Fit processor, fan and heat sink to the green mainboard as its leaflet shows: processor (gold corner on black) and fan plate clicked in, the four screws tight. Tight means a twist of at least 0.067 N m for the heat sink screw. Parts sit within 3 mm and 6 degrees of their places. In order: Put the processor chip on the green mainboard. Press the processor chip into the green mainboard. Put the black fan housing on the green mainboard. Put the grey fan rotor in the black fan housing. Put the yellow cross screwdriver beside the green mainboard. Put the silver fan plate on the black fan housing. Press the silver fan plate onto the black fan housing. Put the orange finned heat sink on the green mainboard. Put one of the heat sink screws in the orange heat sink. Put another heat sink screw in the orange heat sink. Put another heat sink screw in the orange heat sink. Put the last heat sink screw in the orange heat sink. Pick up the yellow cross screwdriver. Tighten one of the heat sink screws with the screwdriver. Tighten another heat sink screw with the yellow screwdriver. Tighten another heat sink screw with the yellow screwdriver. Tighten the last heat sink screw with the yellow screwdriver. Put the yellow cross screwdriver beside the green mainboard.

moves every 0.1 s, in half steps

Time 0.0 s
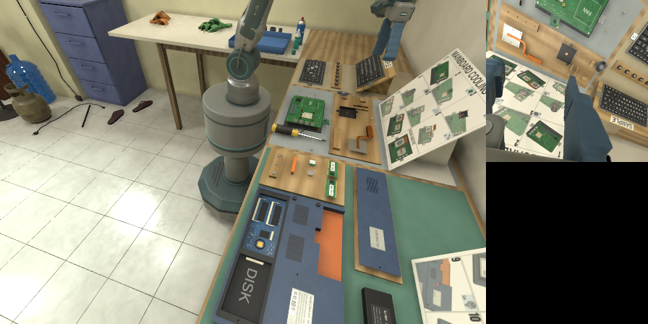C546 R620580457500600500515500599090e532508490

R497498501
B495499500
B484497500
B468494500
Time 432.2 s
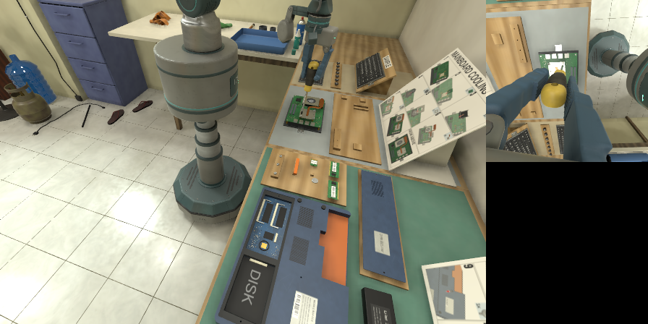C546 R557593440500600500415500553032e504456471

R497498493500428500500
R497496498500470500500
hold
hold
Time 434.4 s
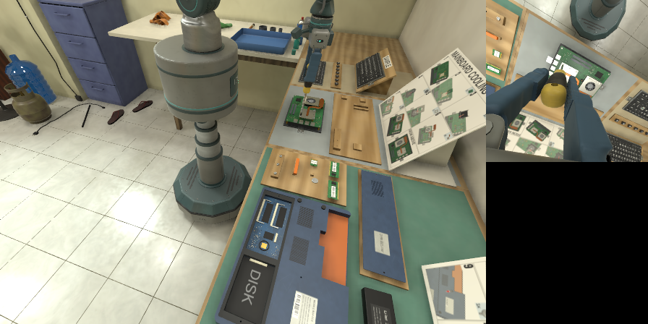C546 R560594442499600499522501598032e507457472

R512498500502616497500
R514498497501616498500
R512498496501616498500
R510498492501616498500
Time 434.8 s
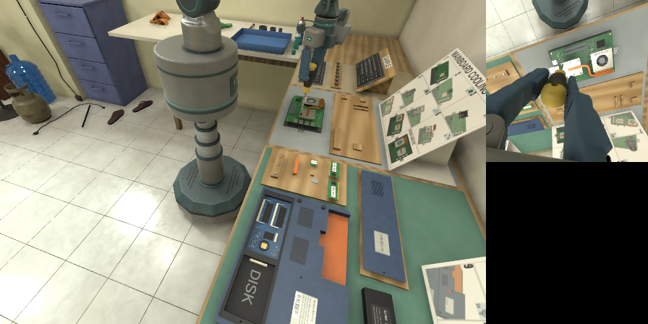C546 R563594442498600500585501553032e509458471

R505498491499616497500
R502498492499604497500
R501498494498586499500
R500498493500566500500
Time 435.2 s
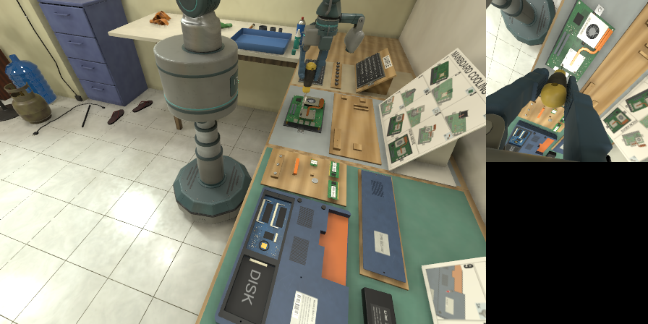C546 R564594440500600501599500487032e509458470

R499498495500552500500
R498498496498538499500
R497498501498528499500
R497498501498518499500
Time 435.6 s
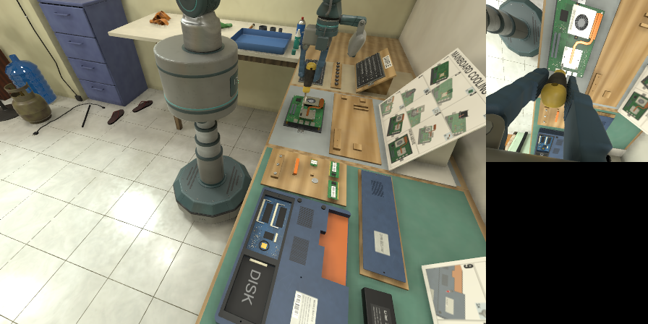C546 R564594439500600501593500462032e509459469

hold
hold
R498488499
R498480499500496500500
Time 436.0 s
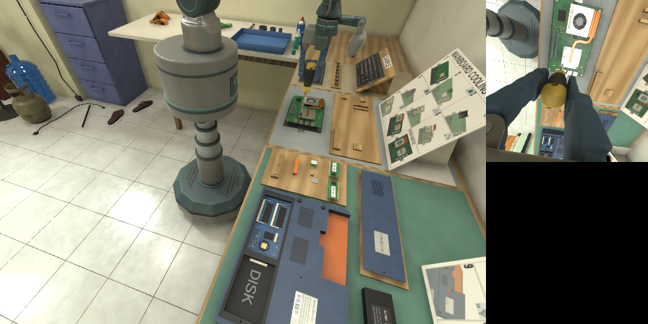C546 R564594439500600501591500459032e509458469

R500478504499460502500
R502478513497418501500
R504492521498392499500
R507494523500388500500
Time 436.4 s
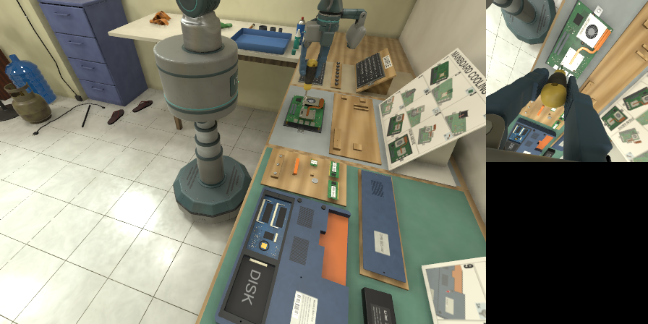C546 R564592440500600500600500505032e508457471

R510494522500390500500
R511494525500390500500
R511494525500388500500
R510494522502388501500
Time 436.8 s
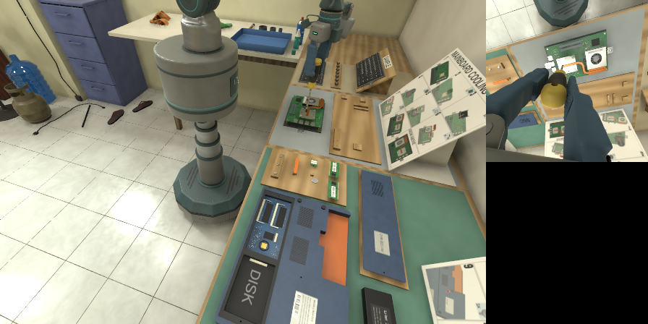C546 R567591445500600500568500573032e508457473

R512496519502388501500
R511498516500388500500
R511500516500388500500
R511500513500388500500
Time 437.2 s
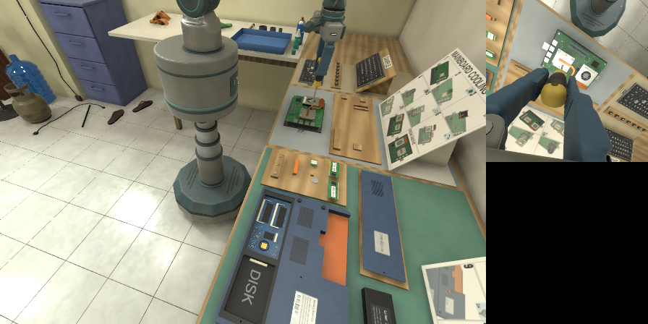C546 R569591448500600500497500600032e510457475

R511500509500388500500
R510500503500388500500
R509502501500388500500
R507502497498388499500
